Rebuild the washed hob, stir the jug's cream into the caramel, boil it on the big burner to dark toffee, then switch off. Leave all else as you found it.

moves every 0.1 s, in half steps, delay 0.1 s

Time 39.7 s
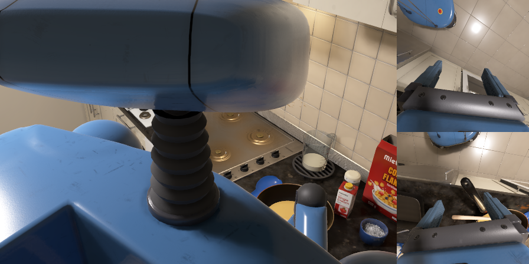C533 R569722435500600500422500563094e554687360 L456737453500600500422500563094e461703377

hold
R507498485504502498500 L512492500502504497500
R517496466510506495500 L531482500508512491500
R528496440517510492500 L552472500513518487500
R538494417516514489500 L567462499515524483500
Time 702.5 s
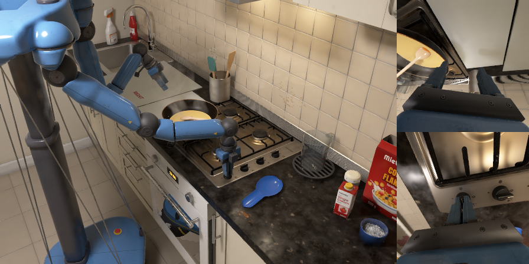C533 R527756572500600500585500553009e448687563 L455721713550587502496500600070e378717667

hold
hold
hold
hold
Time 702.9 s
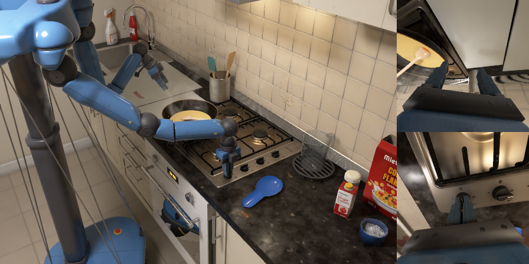C533 R527756572500600500585500553009e448687563 L455721713550587502496500600070e378717667

hold
hold
hold
hold
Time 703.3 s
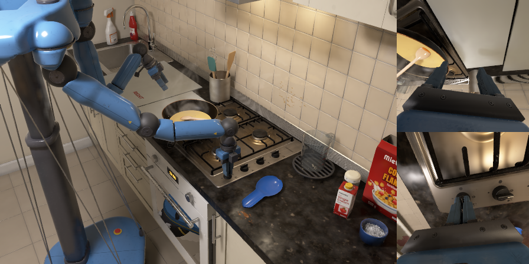C533 R527756572500600500585500553009e448687563 L455721713550587502496500600070e378717667

hold
hold
hold
hold
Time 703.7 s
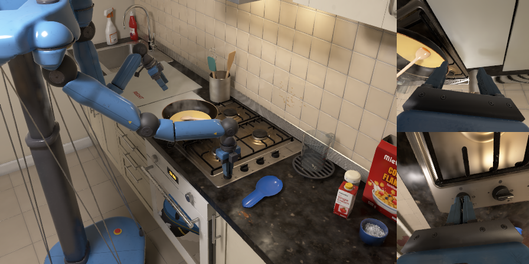C533 R527756572500600500585500553009e448687563 L455721713550587502496500600070e378717667

hold
hold
hold
hold
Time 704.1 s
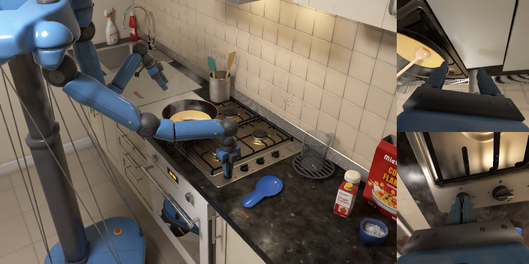C533 R527756572500600500585500553009e448687563 L455721713550587502496500600070e378717667

hold
hold
hold
hold
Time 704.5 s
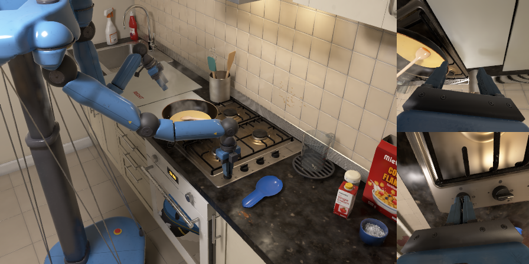C533 R527756572500600500585500553009e448687563 L455721713550587502496500600070e378717667

hold
hold
hold
hold
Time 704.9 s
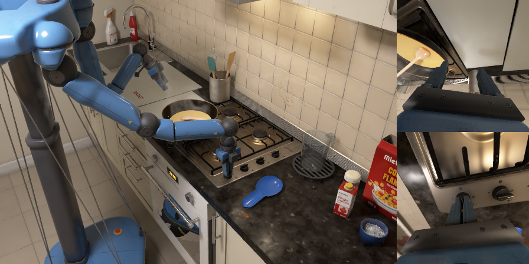C533 R527756572500600500585500553009e448687563 L455721713550587502496500600070e378717667

hold
hold
hold
hold
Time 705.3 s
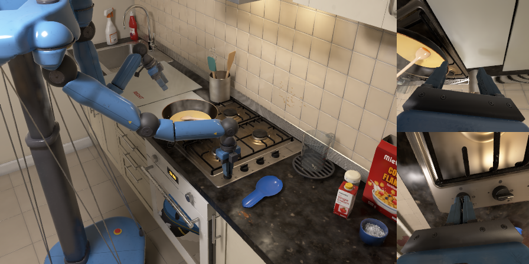C533 R527756572500600500585500553009e448687563 L455721713550587502496500600070e378717667

hold
hold
hold
hold
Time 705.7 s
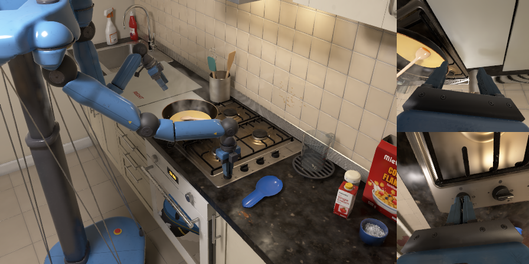C533 R527756572500600500585500553009e448687563 L455721713550587502496500600070e378717667

hold
hold
hold
hold
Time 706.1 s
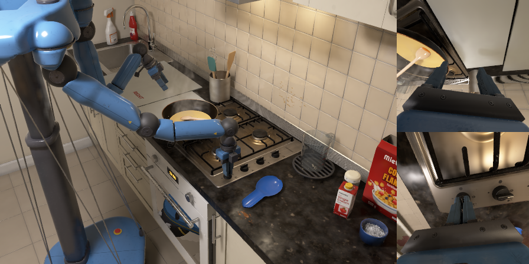C533 R527756572500600500585500553009e448687563 L455721713550587502496500600070e378717667

hold
hold
hold
hold
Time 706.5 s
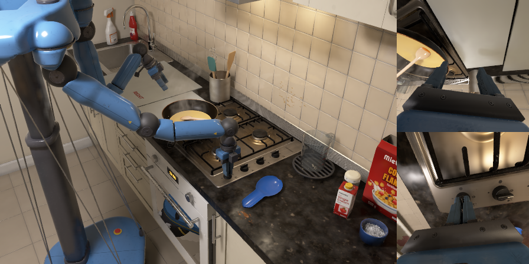C533 R527756572500600500585500553009e448687563 L455721713550587502496500600070e378717667

hold
hold
hold
hold
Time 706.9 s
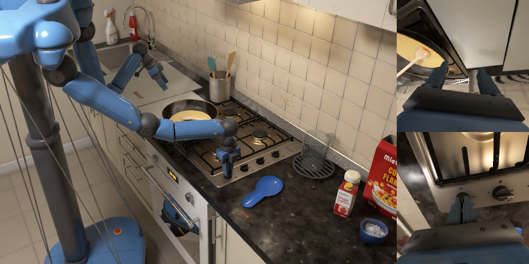C533 R527756572500600500585500553009e448687563 L455721713550587502496500600070e378717667

hold
hold
hold
hold
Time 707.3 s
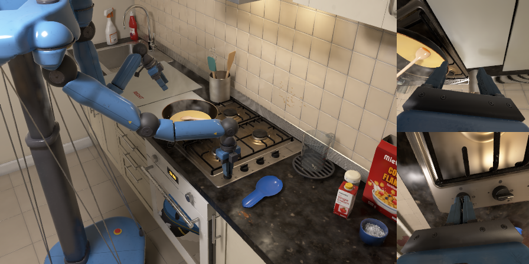C533 R527756572500600500585500553009e448687563 L455721713550587502496500600070e378717667

hold
hold
hold
hold
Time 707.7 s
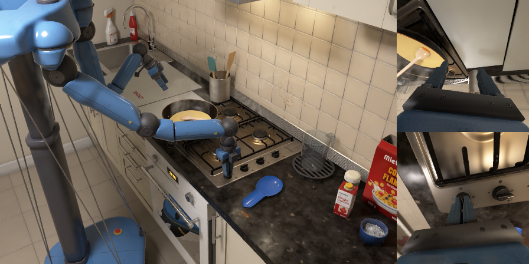C533 R527756572500600500585500553009e448687563 L455721713550587502496500600070e378717667

hold
hold
hold
hold
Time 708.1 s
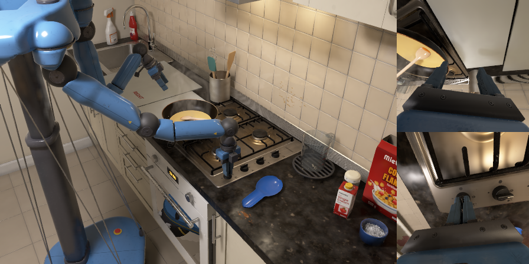C533 R527756572500600500585500553009e448687563 L455721713550587502496500600070e378717667

hold
hold
hold
hold
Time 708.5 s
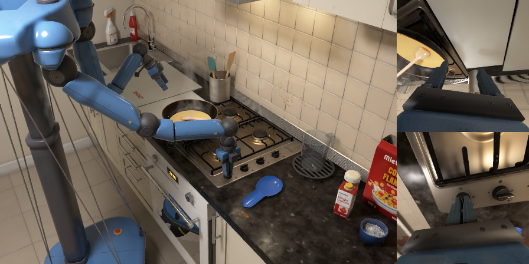C533 R527756572500600500585500553009e448687563 L455721713550587502496500600070e378717667

hold
hold
hold
hold
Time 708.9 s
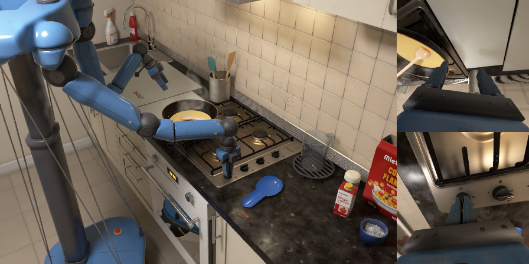C533 R527756572500600500585500553009e448687563 L455721713550587502496500600070e378717667

hold
hold
hold
hold
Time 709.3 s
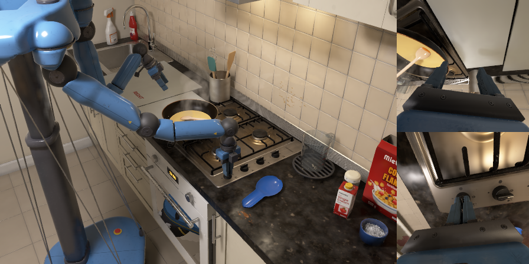C533 R527756572500600500585500553009e448687563 L455721713550587502496500600070e378717667

hold
hold
hold
hold
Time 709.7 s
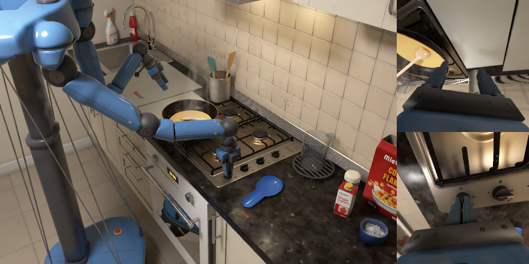C533 R527756572500600500585500553009e448687563 L455721713550587502496500600070e378717667

hold
hold
hold
hold
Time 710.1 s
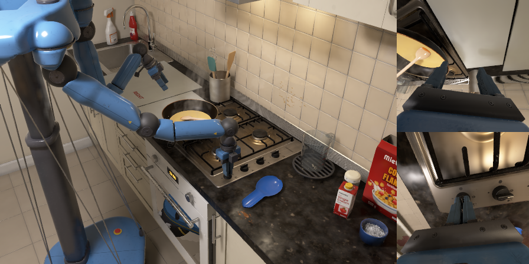C533 R527756572500600500585500553009e448687563 L455721713550587502496500600070e378717667

hold
hold
hold
hold
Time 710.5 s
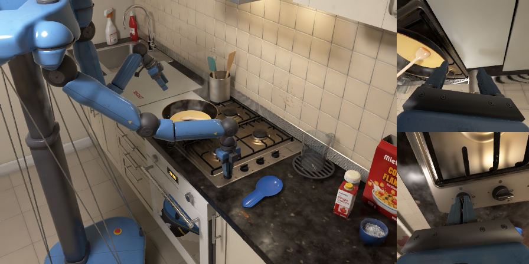C533 R527756572500600500585500553009e448687563 L455721713550587502496500600070e378717667

hold
hold
hold
hold
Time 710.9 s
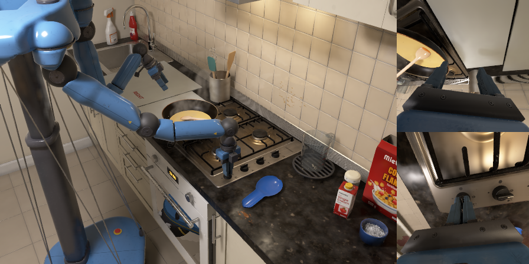C533 R527756572500600500585500553009e448687563 L455721713550587502496500600070e378717667

hold
hold
hold
hold
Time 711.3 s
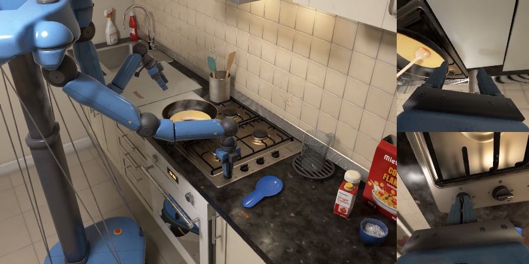C533 R527756572500600500585500553009e448687563 L455721713550587502496500600070e378717667

hold
hold
hold
hold
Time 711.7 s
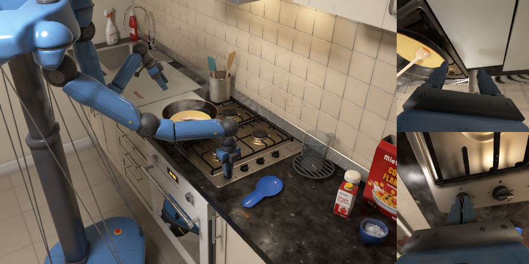C533 R527756572500600500585500553009e448687563 L455721713550587502496500600070e378717667

hold
hold
hold
hold
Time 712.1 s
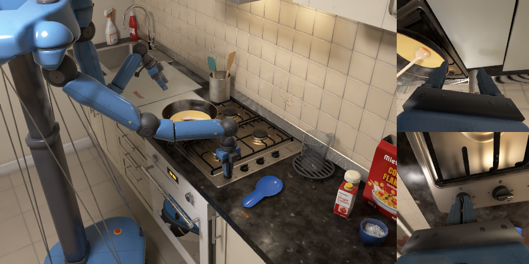C533 R527756572500600500585500553009e448687563 L455721713550587502496500600070e378717667

hold
hold
hold
hold
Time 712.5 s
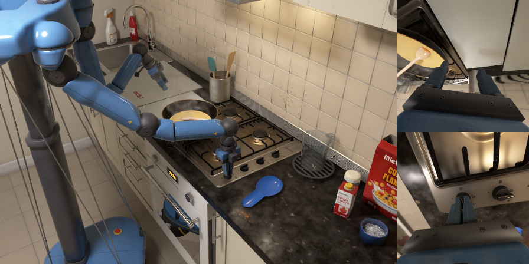C533 R527756572500600500585500553009e448687563 L455721713550587502496500600070e378717667

hold
hold
hold
hold
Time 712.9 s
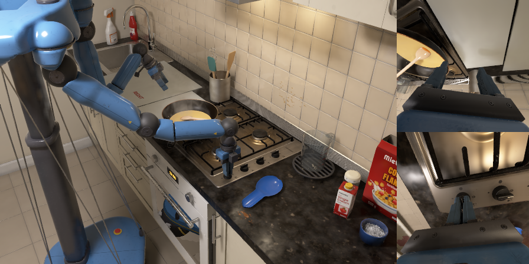C533 R527756572500600500585500553009e448687563 L455721713550587502496500600070e378717667

hold
hold
hold
hold
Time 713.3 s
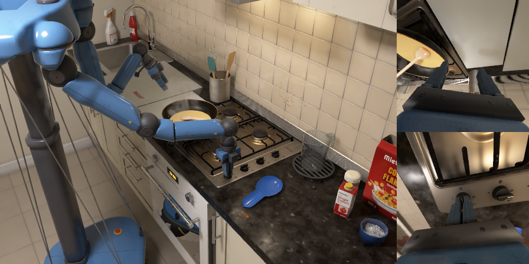C533 R527756572500600500585500553009e448687563 L455721713550587502496500600070e378717667

hold
hold
hold
hold
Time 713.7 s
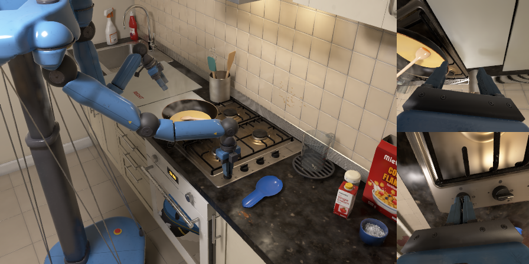C533 R527756572500600500585500553009e448687563 L455721713550587502496500600070e378717667

hold
hold
hold
hold
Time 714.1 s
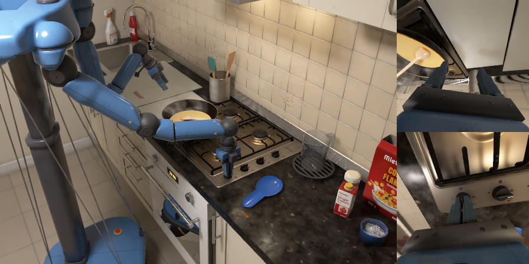C533 R527756572500600500585500553009e448687563 L455721713550587502496500600070e378717667

hold
hold
hold
hold
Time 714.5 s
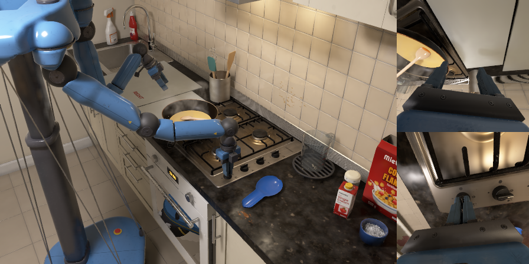C533 R527756572500600500585500553009e448687563 L455721713550587502496500600070e378717667

hold
hold
hold
hold
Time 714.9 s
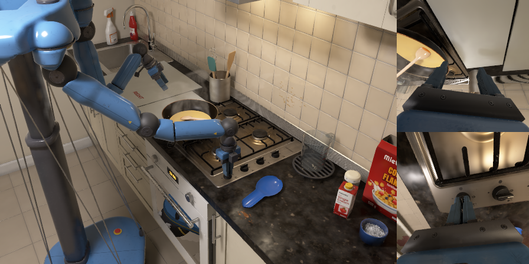C533 R527756572500600500585500553009e448687563 L455721713550587502496500600070e378717667

hold
hold
hold
hold
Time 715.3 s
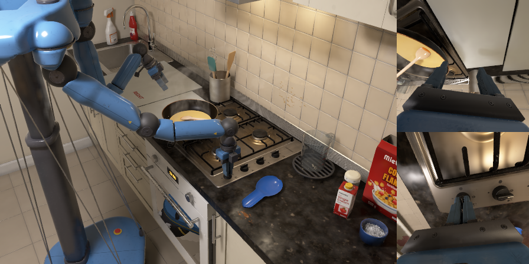C533 R527756572500600500585500553009e448687563 L455721713550587502496500600070e378717667

hold
hold
hold
hold
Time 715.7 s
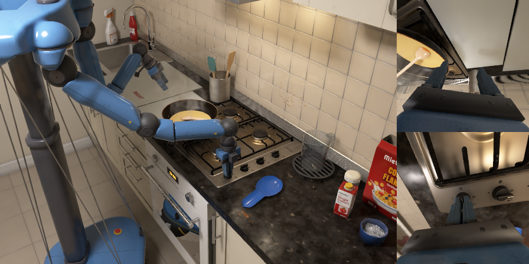C533 R527756572500600500585500553009e448687563 L455721713550587502496500600070e378717667

hold
hold
hold
hold
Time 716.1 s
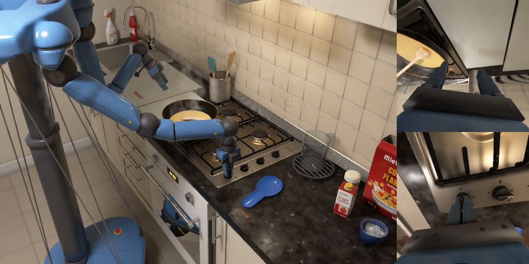C533 R527756572500600500585500553009e448687563 L455721713550587502496500600070e378717667

hold
hold
hold
hold
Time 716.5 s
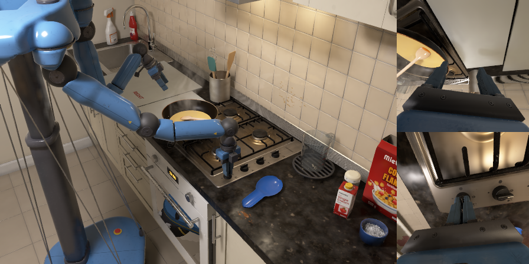C533 R527756572500600500585500553009e448687563 L455721713550587502496500600070e378717667

hold
hold
hold
hold
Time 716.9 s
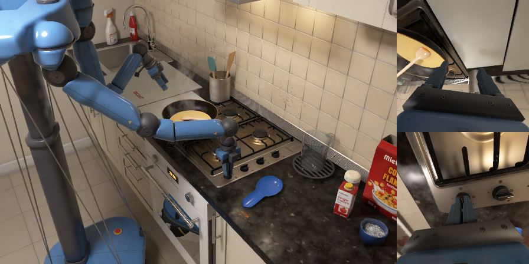C533 R527756572500600500585500553009e448687563 L455721713550587502496500600070e378717667

hold
hold
hold
hold
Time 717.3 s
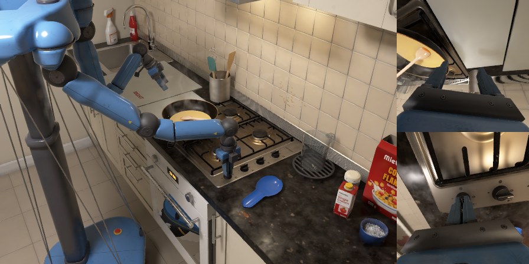C533 R527756572500600500585500553009e448687563 L455721713550587502496500600070e378717667

hold
hold
hold
hold
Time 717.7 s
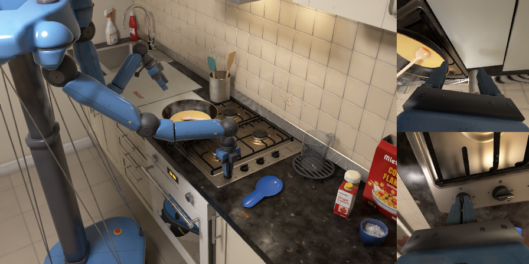C533 R527756572500600500585500553009e448687563 L455721713550587502496500600070e378717667

hold
hold
hold
hold
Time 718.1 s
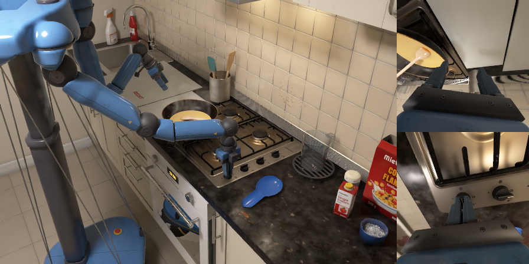C533 R527756572500600500585500553009e448687563 L455721713550587502496500600070e378717667

hold
hold
hold
hold
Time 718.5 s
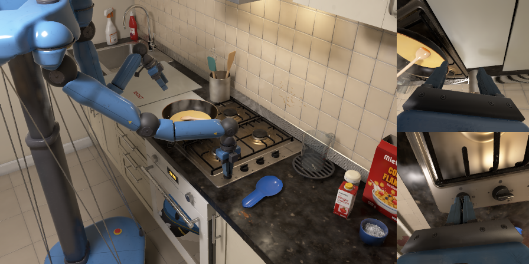C533 R527756572500600500585500553009e448687563 L455721713550587502496500600070e378717667

hold
hold
hold
hold
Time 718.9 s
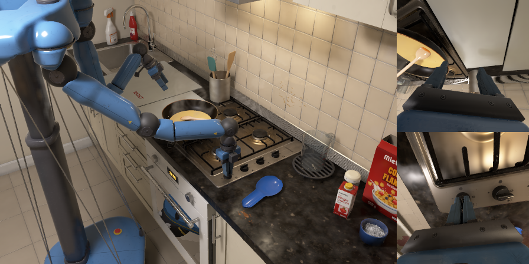C533 R527756572500600500585500553009e448687563 L455721713550587502496500600070e378717667

hold
hold
hold
hold
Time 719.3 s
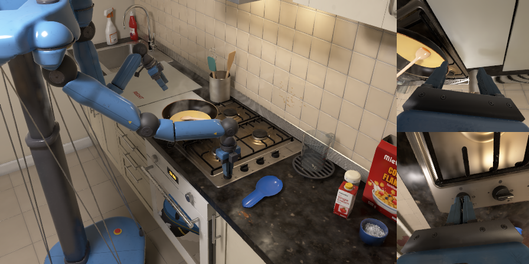C533 R527756572500600500585500553009e448687563 L455721713550587502496500600070e378717667

hold
hold
hold
hold
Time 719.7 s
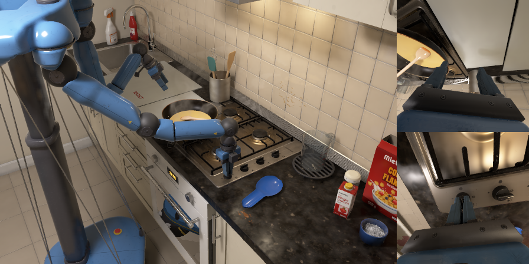C533 R527756572500600500585500553009e448687563 L455721713550587502496500600070e378717667

hold
hold
hold
hold
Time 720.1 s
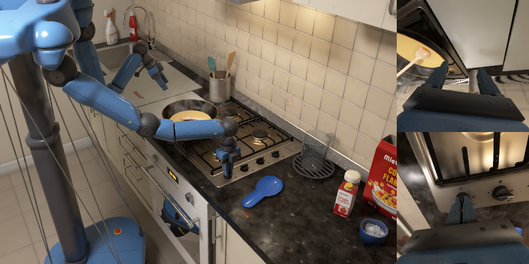C533 R527756572500600500585500553009e448687563 L455721713550587502496500600070e378717667

hold
hold
hold
hold
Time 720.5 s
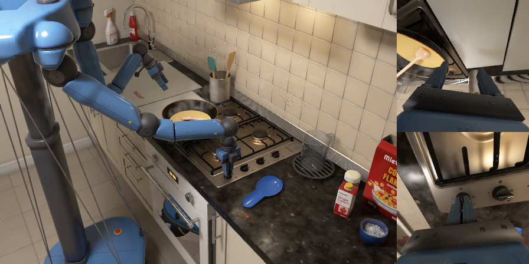C533 R527756572500600500585500553009e448687563 L455721713550587502496500600070e378717667

hold
hold
hold
hold
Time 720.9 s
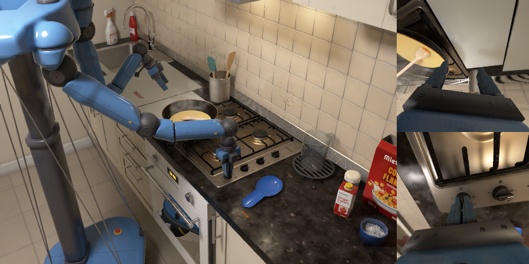C533 R527756572500600500585500553009e448687563 L455721713550587502496500600070e378717667

hold
hold
hold
hold
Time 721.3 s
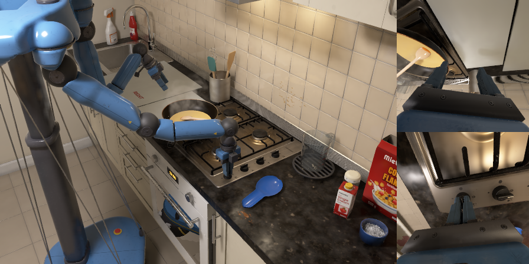C533 R527756572500600500585500553009e448687563 L455721713550587502496500600070e378717667

hold
hold
hold
hold
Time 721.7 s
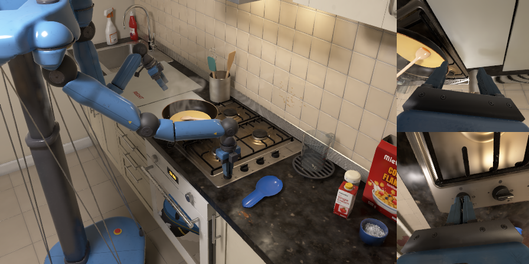C533 R527756572500600500585500553009e448687563 L455721713550587502496500600070e378717667

hold
hold
hold
hold
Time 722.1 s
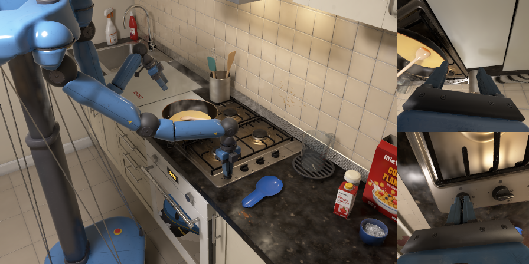C533 R527756572500600500585500553009e448687563 L455721713550587502496500600070e378717667

hold
hold
hold
hold
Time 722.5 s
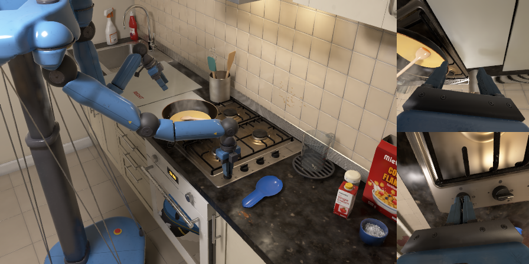C533 R527756572500600500585500553009e448687563 L455721713550587502496500600070e378717667

hold
hold
hold
hold
